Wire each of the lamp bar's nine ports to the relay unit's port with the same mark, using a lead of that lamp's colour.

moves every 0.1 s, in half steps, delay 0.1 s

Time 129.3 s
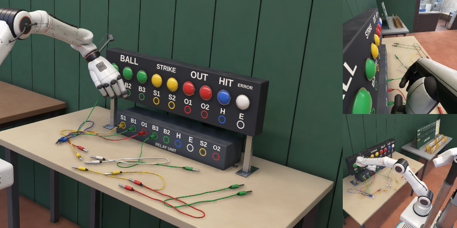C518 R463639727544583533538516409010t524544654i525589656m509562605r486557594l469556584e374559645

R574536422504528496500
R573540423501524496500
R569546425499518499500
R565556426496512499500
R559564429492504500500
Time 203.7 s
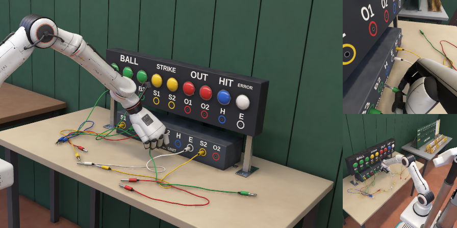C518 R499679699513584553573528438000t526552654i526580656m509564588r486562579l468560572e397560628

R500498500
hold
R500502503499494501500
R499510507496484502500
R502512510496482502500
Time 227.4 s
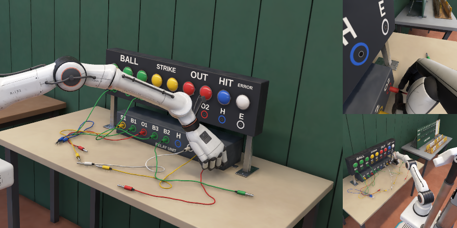C518 R553680668511584554576528441001t524550655i526582657m508561605r486557594l470555584e424591615

Ri500495500
Rt501505498i501496497r500500499
Rt502516494i503487492m500501497r500500496l500501497
Rt503524488i504480486m500500495l501500496
R501498501t502518492i503483491r500500496l501501496
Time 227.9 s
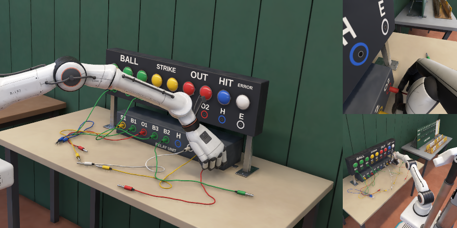C518 R553681667511584554576528441000t524551653i527578656m509561604r486557593l470555584e424591615

R506498508t502516493i502486493m500500496r500500496l501501496
R509496514t503518491i503484491m501500496r500500496
R512496517t504521489i503481489m501500496r500501496l500501497
R515496519t505524487i505479487m500500496r500501496l500501497
R513496521t506525487i505478487m500500496r500501496l500501497
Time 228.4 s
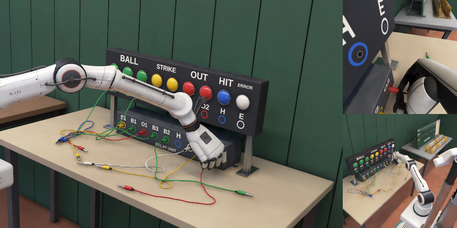C518 R553681667511584554575528440000t523553653i527575654m510561596r486557586l470557577e425593615

Rm500500496r500501496l500501497
Rm500501496l500501497
Rr499502498l500501498
hold
Rm500502499r499502498
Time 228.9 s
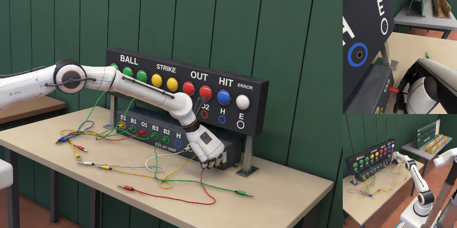C518 R553681668512583554575528440000t522552653i527575654m509563590r486559581l469559573e425593615

R513496521
R515496522
R516498521
R516498524
R516498524
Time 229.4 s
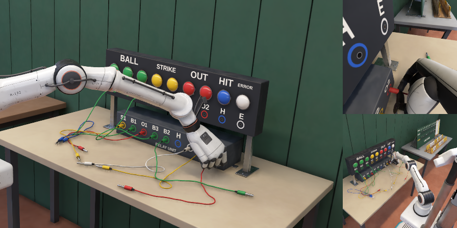C518 R554681668512583554575528440000t522552653i527574654m509564589r485561580l469559572e425593616

hold
R516498524
hold
hold
hold
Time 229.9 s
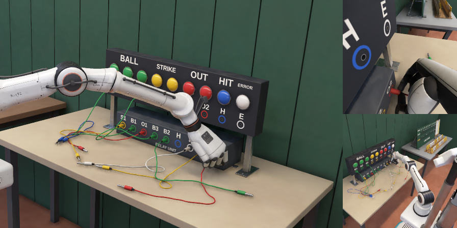C518 R555681669512583554575528440000t517551653i527574654m509564589r485561580l469559572e425595616

R506500511t510524489i504482489m500499501r500500501l500500501
R503500506t508513495i501494496m500497505r500499502l502497503
R503500503t507499500i499509501m499499509r500498507l501498506
R503500503t506494501i498514502m499499509r500497512l501498507
R501500501t507493502i498514503m500500506l500499505
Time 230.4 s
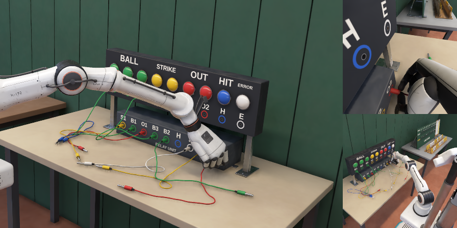C518 R555681669512583554576528441003t519548653i526582655m509562598r486558587l469557578e425594616

R500498497t508495502i499507501m500500503r500499507
R491492483i500501500m500500503l500500502
R482480469t501501500i500499500m500500503r500500501l501500502
R476462455t498502500m500500503l501500502
R472452448497500500500m500500503l501500502
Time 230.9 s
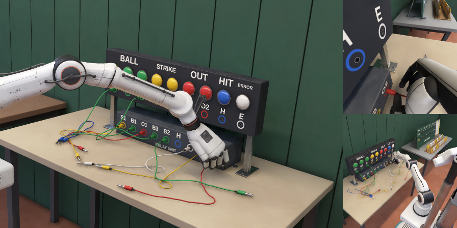C518 R553678664511583554576528441011t526543655i525589657m509562602r486557594l469556582e424589614

R471458470489504495500m500500503l500500502
R470472505483508489500
R464486535481510485500
R459492543483512483500l501500501
R450498552484510482500
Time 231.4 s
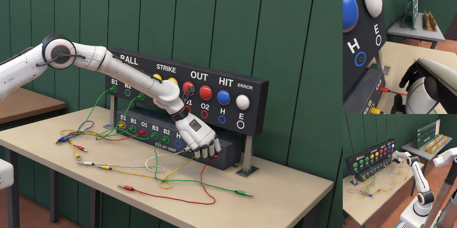C518 R545669662523587543574513434009t525545655i525589657m509561605r486557594l469556584e416573615

R446500557485506481500
R442504561485500478500
R442504558482494475500
R445506552481486474500
R454508545482484475500
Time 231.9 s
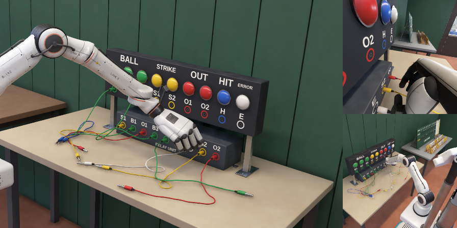C518 R532669676541586530574488434009t525545655i525589657m509561605r486557594l470556585e406567625

R471522533488486480500
R489534523493492487500
R502540516497496494500
R506536511
R503520506
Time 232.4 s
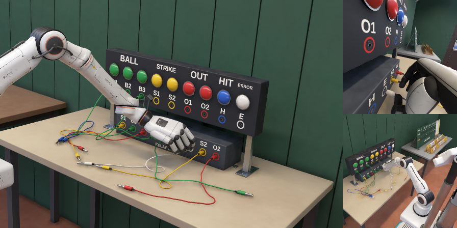C518 R528677683549583527577473442009t525545655i525589657m509561605r486557594l470556585e405572632

hold
R500498500
hold
hold
R500504500
R500508500
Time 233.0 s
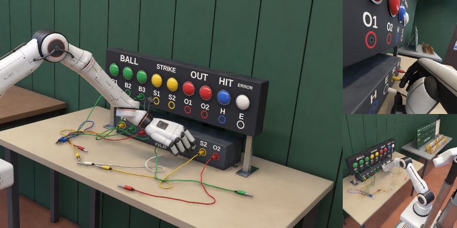C518 R528678683550583527577473442009t525545655i525589657m509561605r486557594l470556585e405572632

R501508501
R503506500
hold
R499502499
hold
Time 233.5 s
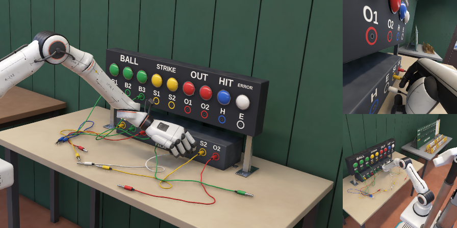C518 R529680684550583527577473442009t525545655i525589657m509561605r486557594l470556585e406574633

hold
R500500500t500502500i500497500
Rt500505500i501495500
R500500500i501495500
Ri501495500
Rt500503500i500495500
Ri500495500
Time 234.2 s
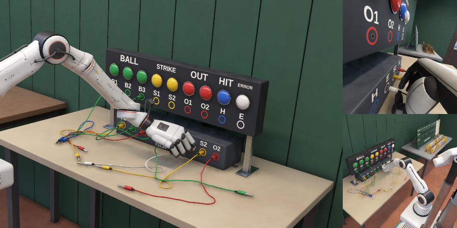C518 R529680684550583527577473442002t525549655i526584657m509561605r486557594l470556585e406574633

Rt500499500i500495500
Ri501494500
Rt500501499i500499499
Rt501509496i501493495m500500498r500501497l500500498
R502500504t501514494i502489493m500499495r500500496l501500496
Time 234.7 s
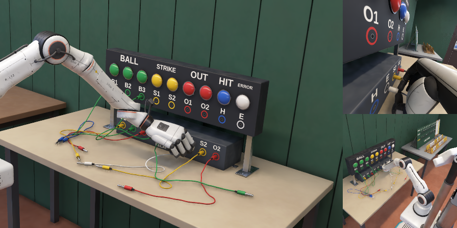C518 R529680684550583527577473442000t524549655i526578657m509561605r486557594l470556585e406574633

R504500507t501513494i502489494r500500496
R507498513t502513494i503488494m500500495r500500496l501501496
R510498515t503516493i503486492m500500495r500500496l501501496
R512498517t503518491i503483490m500500495r500501496
R509498517t502521489i501481489m500500496r500501496l500501497
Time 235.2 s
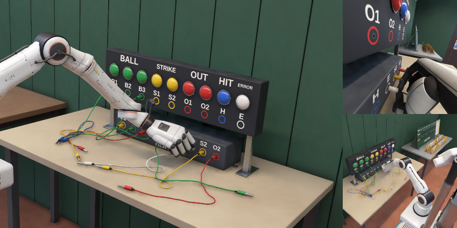C518 R530680685550583527576473441000t525553654i530576655m509561597r486557587l470557578e407576634

R509496517t503524487i502479487m500500496r500501496l500501497
R509498517t504525486i504478486m500500496r500501496l500501497
Rm500501496r499501497l500501497
R509496517r499501497
Rm500502498r499502498l500501498
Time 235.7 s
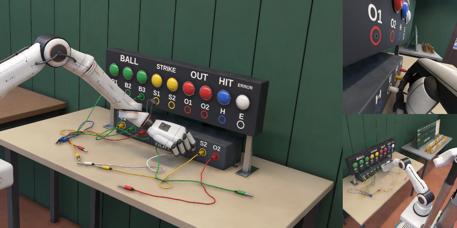C518 R531680685550582527576473441000t524553653i527575654m509562591r486558581l469559573e407577634

hold
hold
R507498510t504522489i504481489m500500501l500500501
R504500504t502510495i501494496m500498504r500499505l501499502
R501500501t501496500i499509501m500499509r500498512l501497506
R501500501t501490502i498514502m499499514l501497510
